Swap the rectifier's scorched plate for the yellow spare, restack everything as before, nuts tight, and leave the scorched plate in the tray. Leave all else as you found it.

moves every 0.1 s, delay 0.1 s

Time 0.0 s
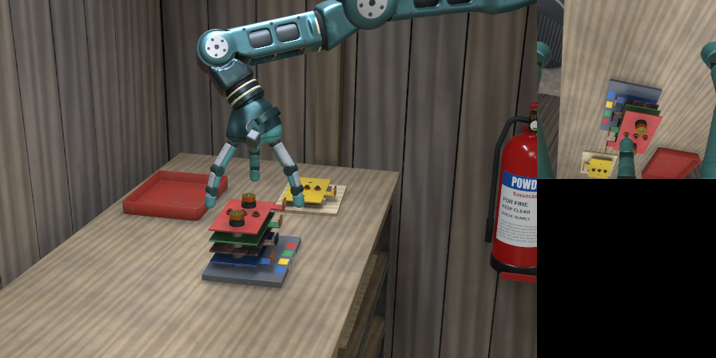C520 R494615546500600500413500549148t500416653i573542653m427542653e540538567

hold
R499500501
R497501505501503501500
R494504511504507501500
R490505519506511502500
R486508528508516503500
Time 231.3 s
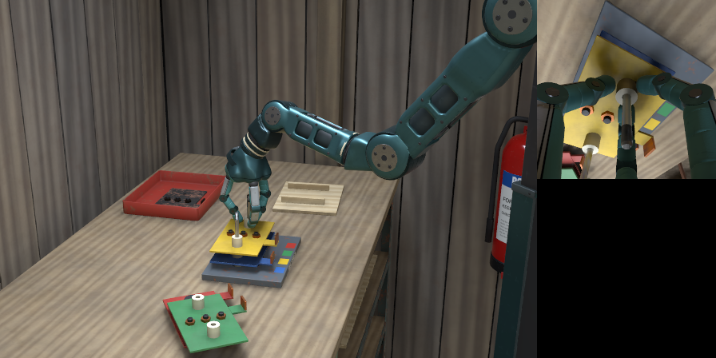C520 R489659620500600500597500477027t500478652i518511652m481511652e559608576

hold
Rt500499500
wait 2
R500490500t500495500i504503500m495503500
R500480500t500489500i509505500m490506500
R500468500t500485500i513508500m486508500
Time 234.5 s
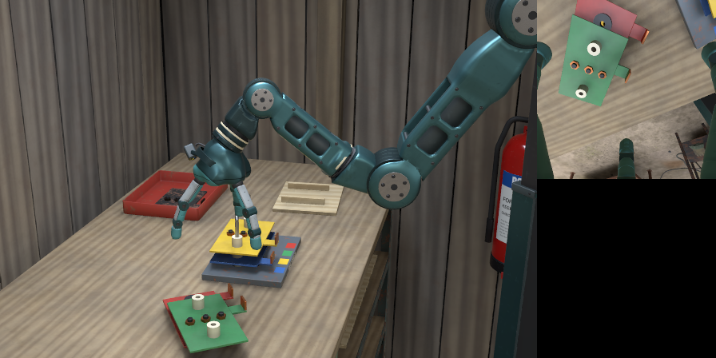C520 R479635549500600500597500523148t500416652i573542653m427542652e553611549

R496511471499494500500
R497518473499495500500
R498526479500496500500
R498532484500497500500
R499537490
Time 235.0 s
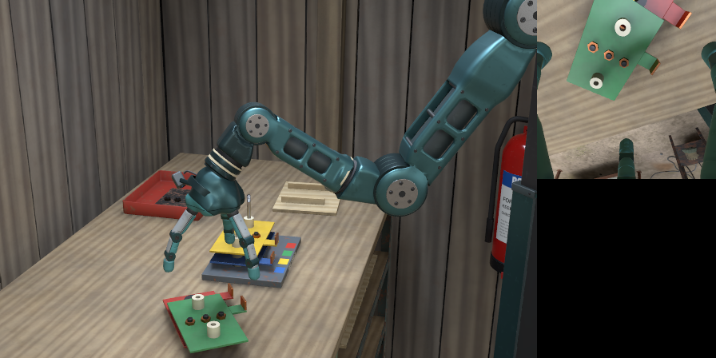C520 R477644536500600500595499532148t500416652i573542653m427542652e554612543

R499537495499499501500
R500530499
R500522500
R500511501
R501504500
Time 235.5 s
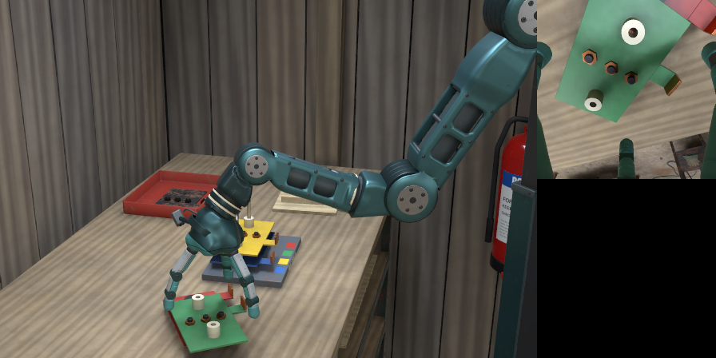C520 R477660534500600500594500533148t500416652i573542653m427542652e558615543

hold
hold
R500507500
R500515500501499500500
R500520500
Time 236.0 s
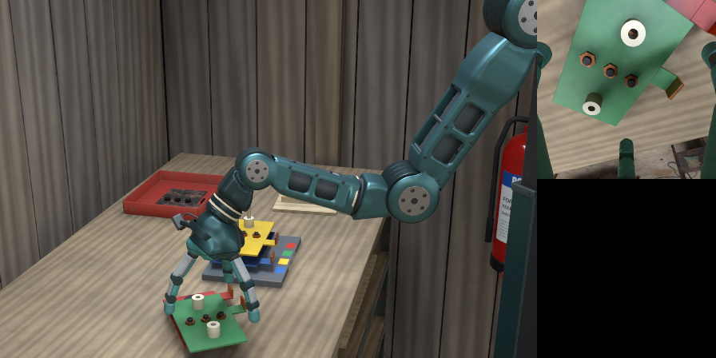C520 R477662534500600500594500533148t500416652i573542653m427542652e559615543

R500520500
R500517500
R500512500
R500506500
hold
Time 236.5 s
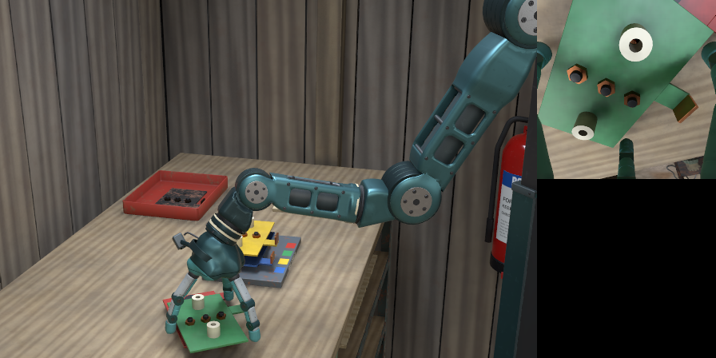C520 R477670534500600500594500534148t500416652i573542653m427542652e560615543

hold
Rt500503500i497499500m503498500
Rt500509500i493496500m508495500
Rt500512500i490494500m511494500
Ri491495499m510494500
Rt500496500i501500499m503498500
Rt500500502i497499502m504498502
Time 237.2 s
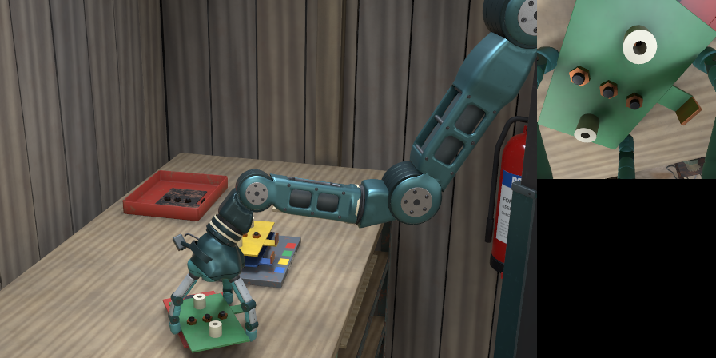C520 R477671534500600500594500534133t500424652i565537652m436537652e560616543

Rt500505503i493496503m508495503
Rt500507502i491495503m509495503
Rt500509501i491495501m509495501
Rt500510501
Ri494496500m506496500
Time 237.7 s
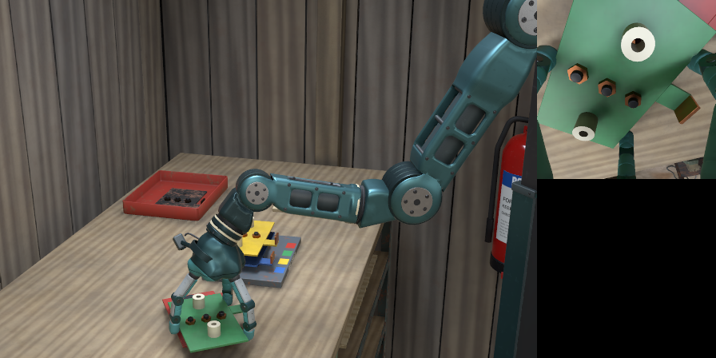C520 R477670534500600500594500534127t500422653i560535654m441534654e560616543

Rt500509502i496497501
Ri496497501m505496501
R500498500i496496501m504496501
R500491500i496496501m504496501
R500481500i496496501m504495501
R500469500i496496501m504495501
R500459500i497495501m504495501
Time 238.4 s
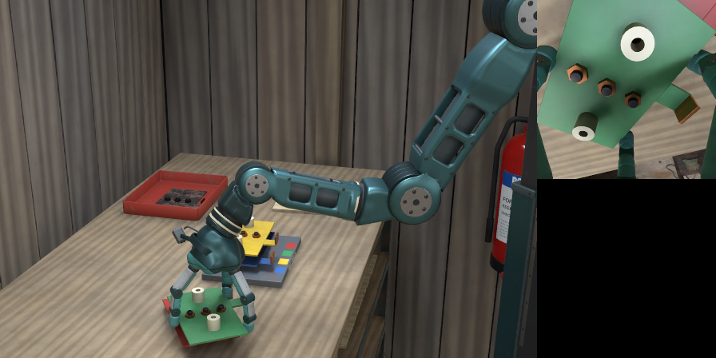C520 R477666534500600500594500534127t500422653i560535654m441534654e560615543

R500455501t500510502i497495501m504494501
R501456503i497495501m504494501
R502458508499502499500i497495501m504494501
R503461515499504499500i497495501m503494501
R505467527500506500500i497495501m503494501
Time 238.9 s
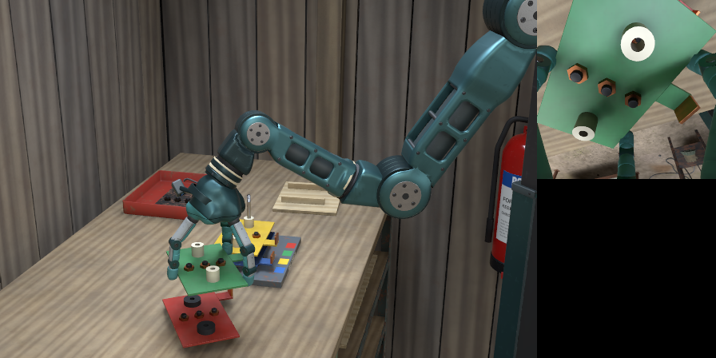C520 R478643536500600500595500532127t500422653i561535654m441534654e555613543

R507475539500508500500i497495500m503494500
R510486548500511500500i498495500m503494500
R510494552500512500500i498495500m503493500
R511499553501512500500i498494501m503493501
R510500553501512500500i498494501m502493501
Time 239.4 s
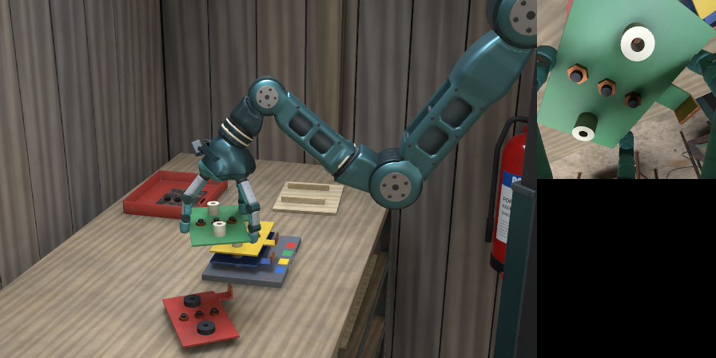C520 R482634559499600499599501515127t500422653i561535653m441534653e554612551

R511500552500512500500i498494501m502493501
R510499553500512500500i498494501m502493501
R510499553501512500500i499494501m502493501
R510499552501511500500i499494501m502493501
R510499550500511500500i499494501m502493501
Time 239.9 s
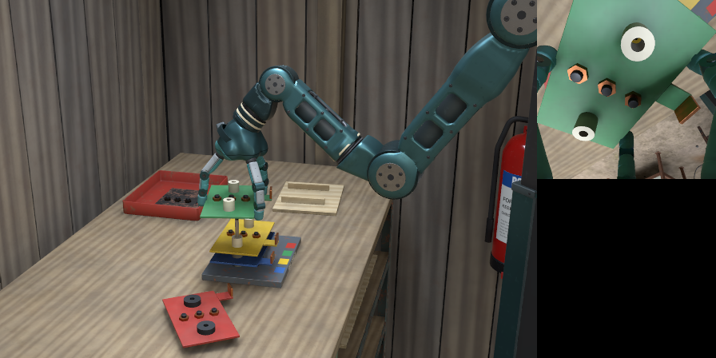C520 R487635587500600500600500493128t500422653i561535654m441534654e557612562

R509500546500510500500i498494500m502493500
R507507536501508500500t500510502i498494500m502493500
R505515524501506500500i499494500m502493500
R503518511i499494501m502494501
R501517503i499494501m502494501
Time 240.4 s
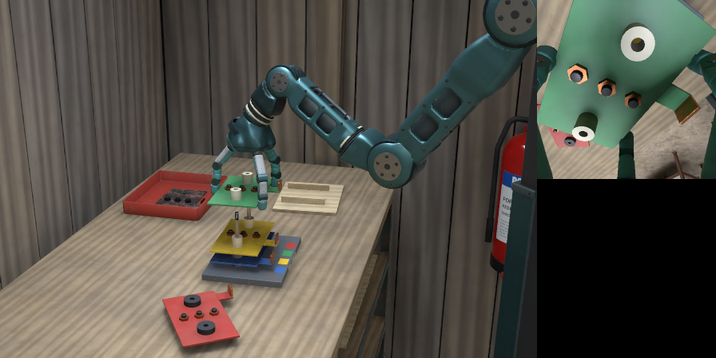C520 R491639606500600499598500478128t500422653i561535653m441534653e558610571

R500510499i499494501m502494501
R500503499i498494501m503493501
Ri498494501m503493501
Ri499494501m503493501
Ri499494500m502494500
R501501499i499494500m502494500
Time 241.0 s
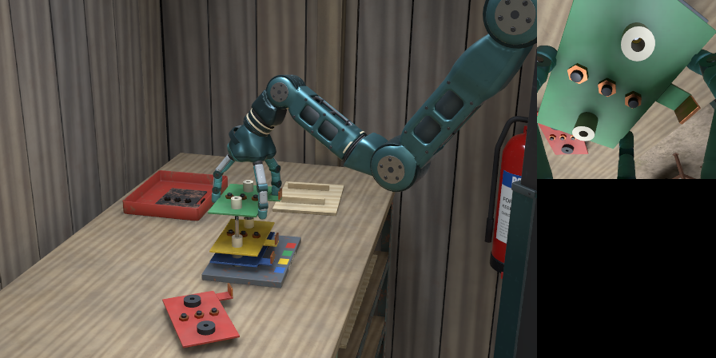C520 R491643606500600500598500478128t500422653i561535654m441534653e560611570

R501503499i499494500m502494500
R500503500i499494501m502494501
R500502500i499494501m503493501
R500502500i499494501m503493501
R500502500i498494501m503493501
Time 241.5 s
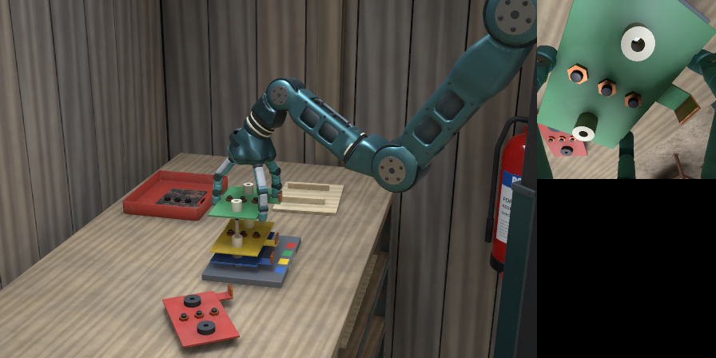C520 R491645606500600500598500478128t500422653i561535654m441534653e560612570

R500501500i498494501m502494501
Ri499494501m502494501
Ri499494501m502493501
Ri499494500m503493500
Ri499494500m503493500
R501501500i499494500m502493500
R501504500i499494501m502494501
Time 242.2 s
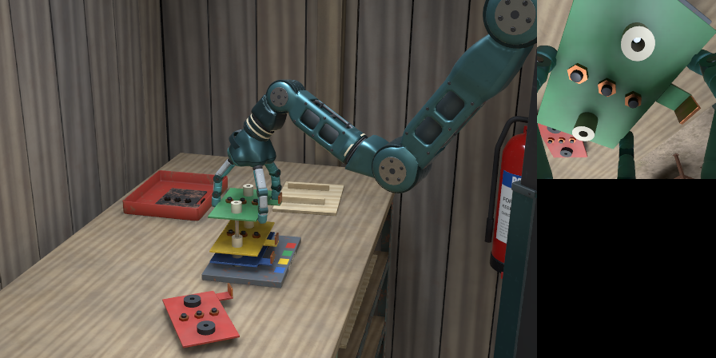C520 R491646606500600500598500478128t500422653i561535653m441534653e561612570

R501505500i499494501m502494501
R500505500i499494501m502494501
R500504500i498494501m503493501
R500503499i499494501m503493501
R500503499i499494501m503493501
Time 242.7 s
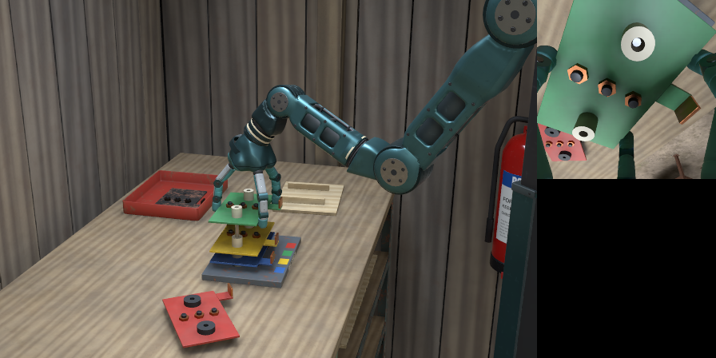C520 R491648606500600500598500478128t500422653i561535654m441534653e561612569

R500503500i499494500m502493501
R501504500i498494500m502494501
R501504500i499494500m502493501
R500505500i499494501m503493501
R500504500i499494501m503493501
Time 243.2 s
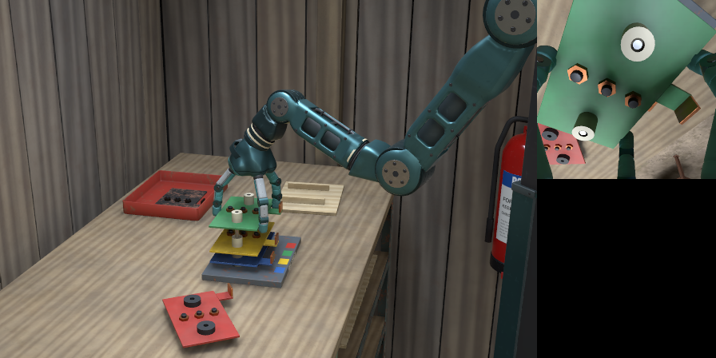C520 R491651606500600500598500478128t500422653i561535653m441534653e562613569

R500505500i499494501m502493501
R500505500i499494501m502494501
R500505500i499494500m502493500
R501504499i498494500m503493500
R501504499i499494500m503493500
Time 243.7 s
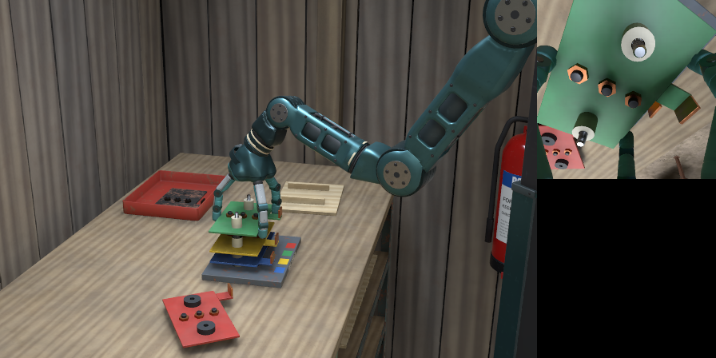C520 R491654606500600500598500478128t500422653i561535654m441534654e563613568

R500505500i499494501m502494501
R500505500i499494501m502494501
R500505500i499494501m502494501
R501505500i499494501m503493501
R500505500t500508502i499495501m502495501
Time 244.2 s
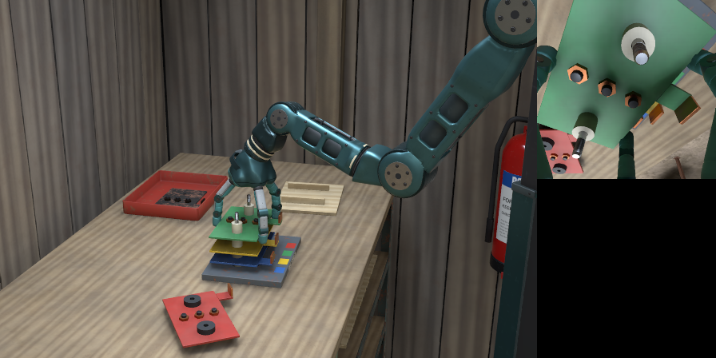C520 R491657606500600500598500478128t500422653i561535653m441534653e563614568

Rt500503501i500498500m501498500
Rt500499500i501500500m499500500
Rt500499500i501501500m499501500
Rt500499500i502501500m498501500
Rt500498500i502501500m497501500
Rt500496500i506503500m493504500
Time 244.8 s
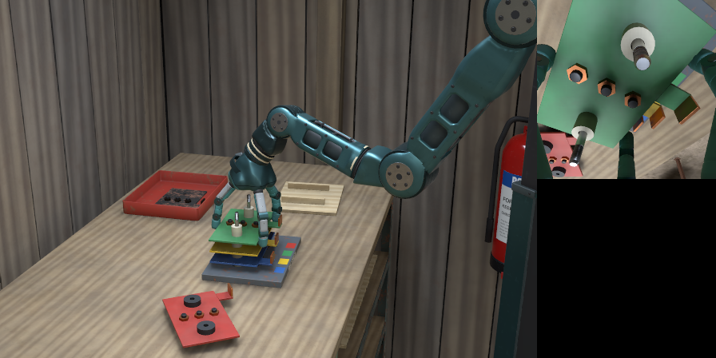C520 R491658606500600500598500478132t500420652i562536654m439535653e564614568

Rt500494499i509505499m488507499
Rt500497500
Ri505503499m495503499
hold
Rt500501500
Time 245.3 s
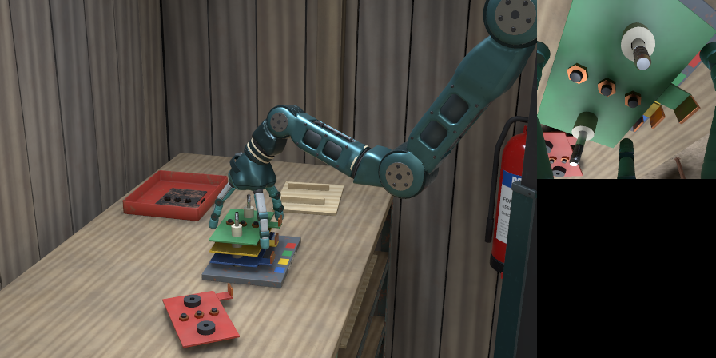C520 R491658606500600500598500478148t500415652i573542652m427542652e563614568

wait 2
R501491500
R501480500
R500468500
R500462499
R499460497500499500500
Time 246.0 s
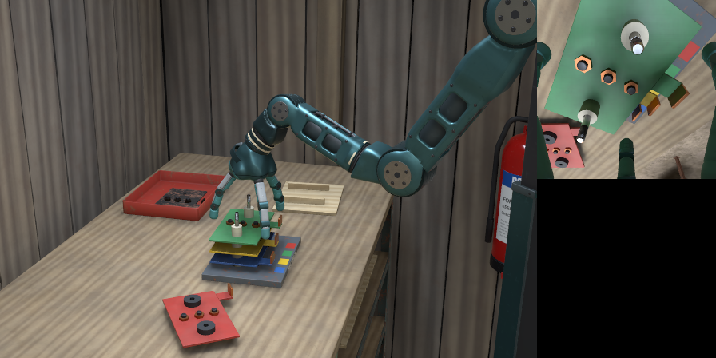C520 R491651606500600500598500478148t500416652i573542652m427542652e562613569

R498463494500498500500
R494475483500495499500
R490487471500492499500
R487495459499489500500
R485498452499487500500
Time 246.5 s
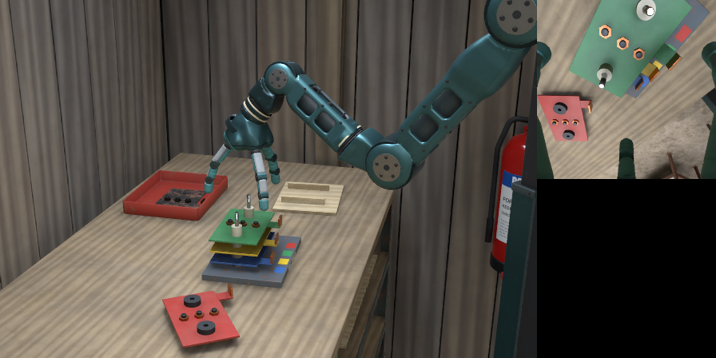C520 R489635599500600501599500485148t500416652i573542652m427542652e557610569

R484500448500486500500
R483501447500486500500
R483501447500486500500
R483500448500486500500
R483503449499486500500
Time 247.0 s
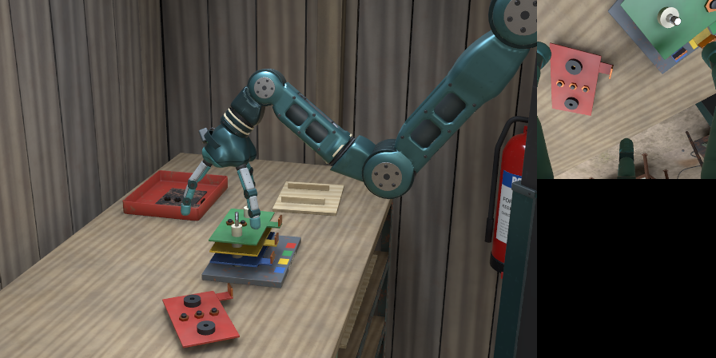C520 R481635572500600501599500510148t500416652i573542652m427542652e553610558

R484509452499487500500
R487518461500489500500
R491527471500492500500
R495533482499495501500
R497536490
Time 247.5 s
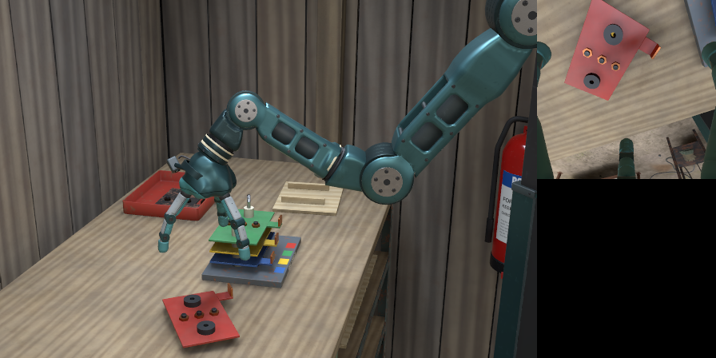C520 R473642550501600501595499531148t500416652i573542652m427542652e550609549

R499538497
R500537499500500500500
R500530500
R500522500
R500512500
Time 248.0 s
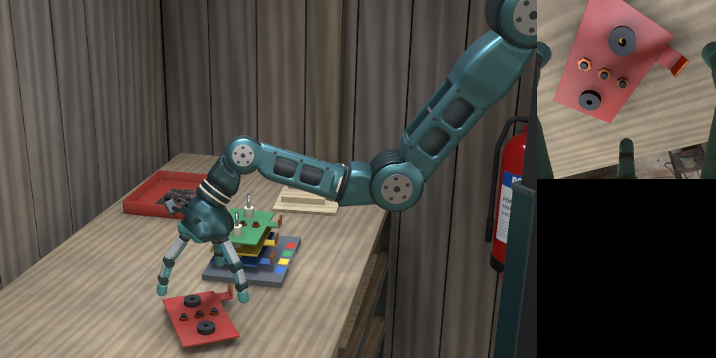C520 R472661547500600500594500533148t500416652i573542652m427542652e554612548

hold
hold
hold
R500507501
R499515501
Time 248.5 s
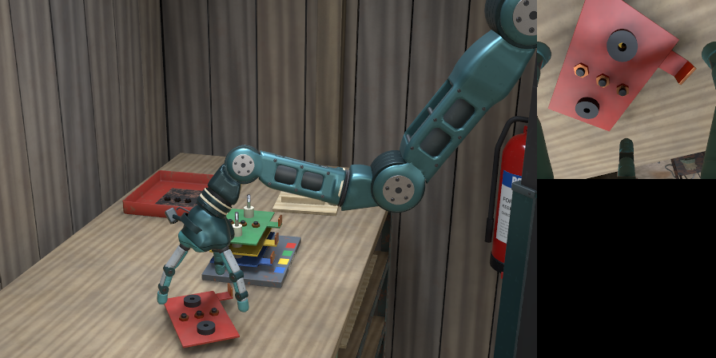C520 R472664547500600500594500533148t500416652i573542652m427542652e554612548

R499519501
R499519500
R500516500
R500512500
R500506500
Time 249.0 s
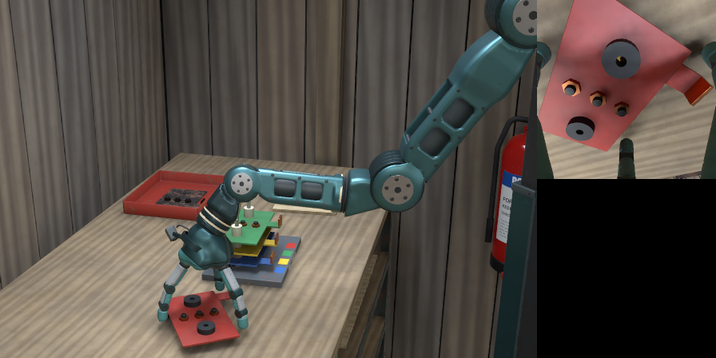C520 R472673548500600500594500533148t500416652i573542652m427542652e554612548

R500502500
hold
Rt500507500i495497500m505497500
Rt500512500i490494500m510494500
Rt500512500i490494500m510494500
Rt500500501i490494500m510494500
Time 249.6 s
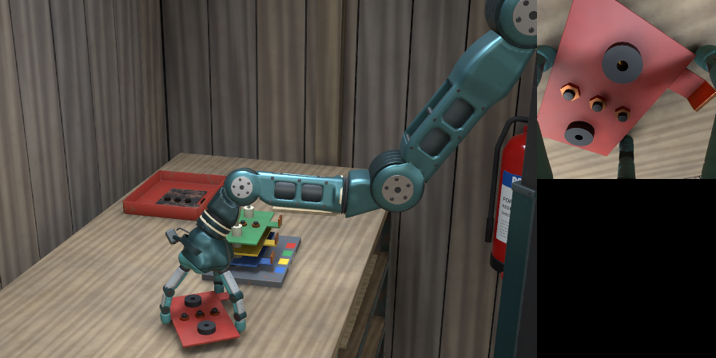C520 R472674548500600500594500533135t500424652i566538653m435538653e554612548

Ri498499501m501499501
Rt500503502i495497502m505497502
Rt500508502i493496502m507496502
hold
Rt500510501i491495501m509495501
Rm509495501
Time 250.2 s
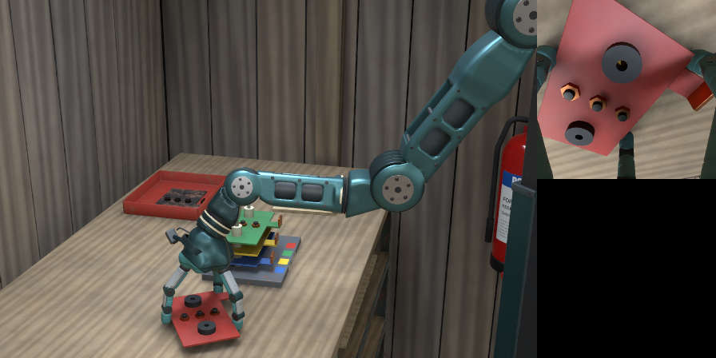C520 R472674548500600500594500533128t500422653i560535654m440535654e554612548

hold
hold
hold
hold
hold
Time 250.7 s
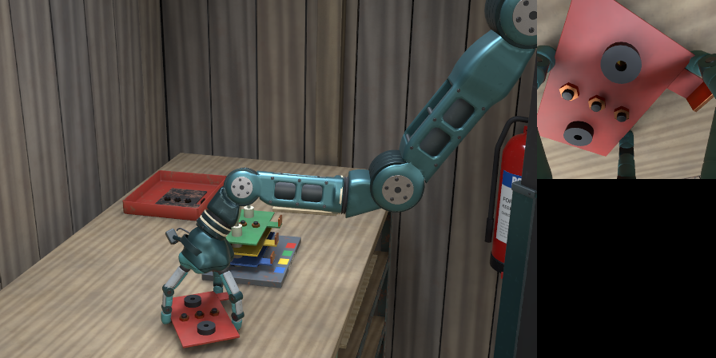C520 R472674548500600500594500533126t500422652i559534653m442534654e554612548

hold
hold
hold
hold
hold
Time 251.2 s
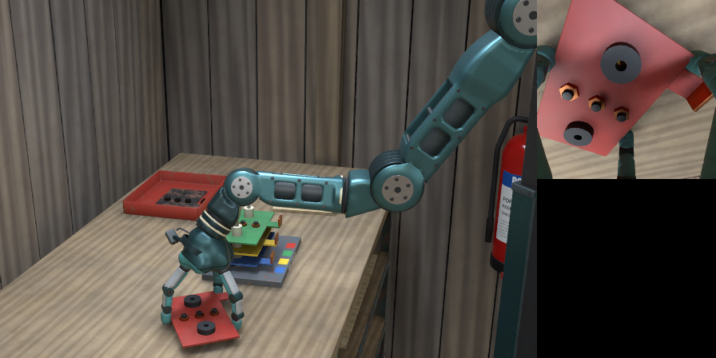C520 R472674548500600500594500533126t500422652i559534653m442533654e554612548

hold
hold
hold
hold
R500491500
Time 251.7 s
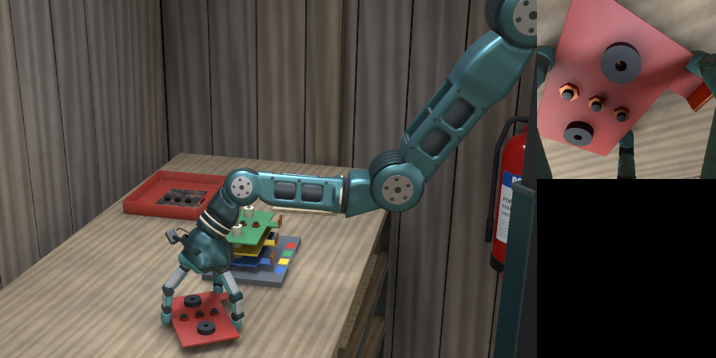C520 R472674548500600500594500533126t500422652i559534653m442533654e554612548

R500481500
R500469500
R501461500
R500456500
R500456501
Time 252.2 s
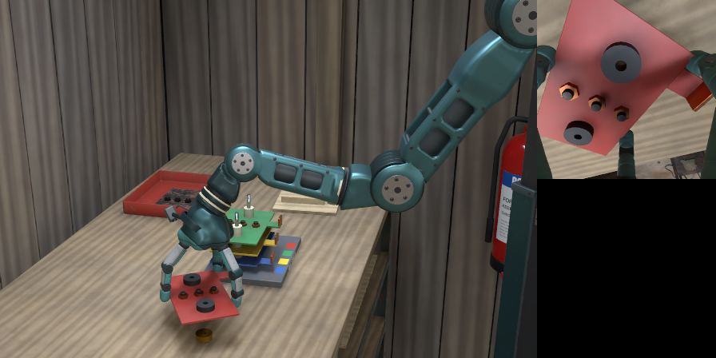C520 R472660548500600500594500533126t500422652i559534653m442533654e554612548

R501457503500501500500
R502458508500502500500
R506462516500504500500
R509467526500507499500
R512477537499510499500
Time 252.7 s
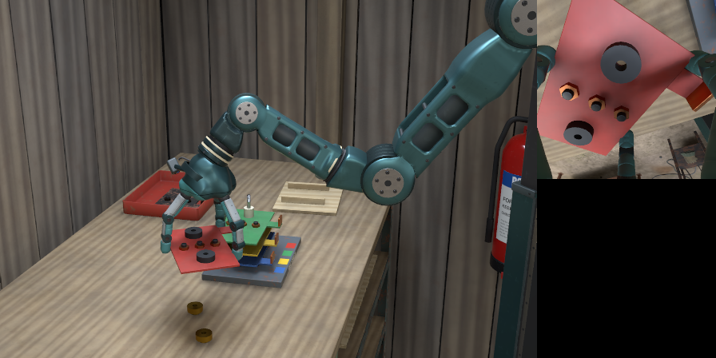C520 R474639553499600501596500529126t500422652i559534653m442533654e551610550

R515487546499511500500
R517496550500512500500
R517498551500512500500
R517499551500513500500
R516499550500513500500
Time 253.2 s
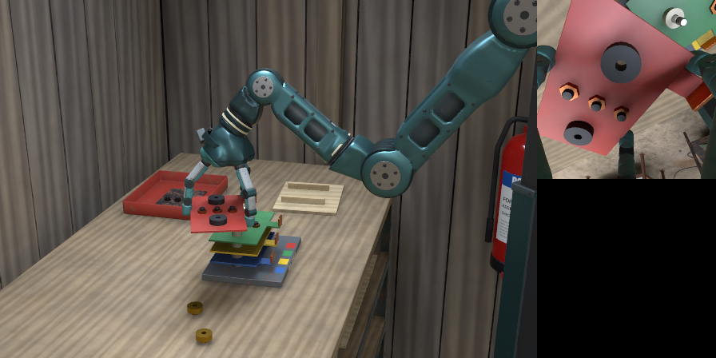C520 R482635577500600500600500508126t500422652i559534653m442533654e553610559

R516499550501512500500
R516499550501512500500
R516500548500512500500
R514501543500511500500
R511507533500508500500
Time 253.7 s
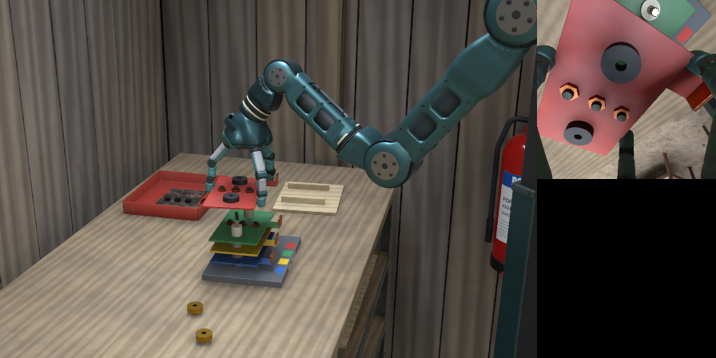C520 R490635603500600500599500485126t500422652i559534653m442533654e557610570

R507515521501505500500
R504519509
R501517502500501500500
R500509500
R500502500
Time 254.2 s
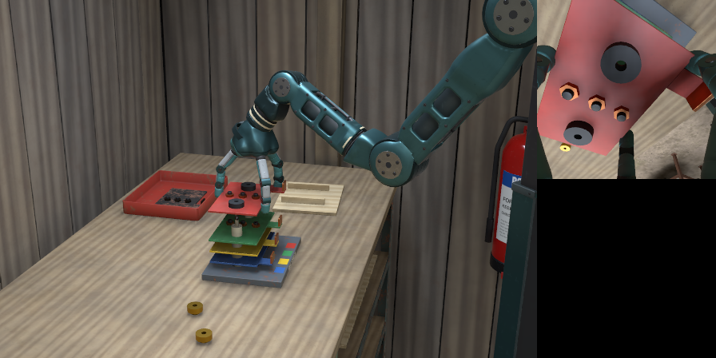C520 R493643611500600500598500479126t500422652i559534653m442533654e560610573

hold
hold
R501501499
R501503499
R500504499
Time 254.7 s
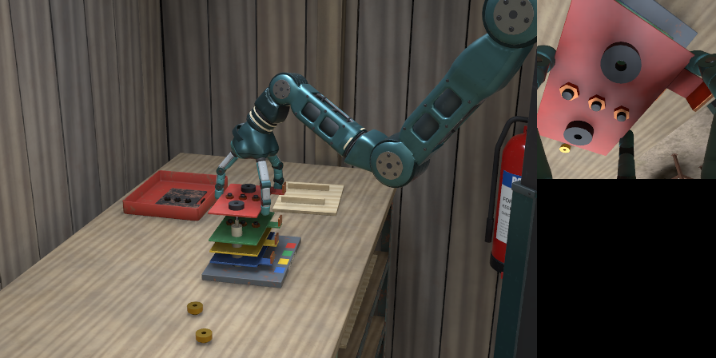C520 R493643611500600500598500479126t500422652i559534653m442533654e560610573

R500503499
R500502500
R500502500
Ri493495501m506496500
hold
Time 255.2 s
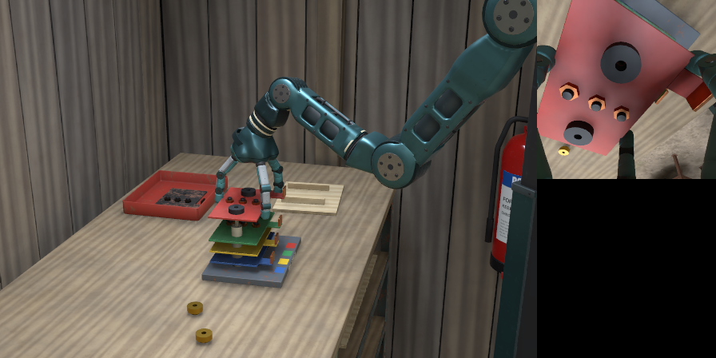C520 R493646611500600500598500479126t500422652i559534653m442533654e561611572

hold
Ri493495501m505496501
Ri493495501
R501501500i493495501
R501503500i494495501m506496501
R500505500i494495501
R500505500i494495501
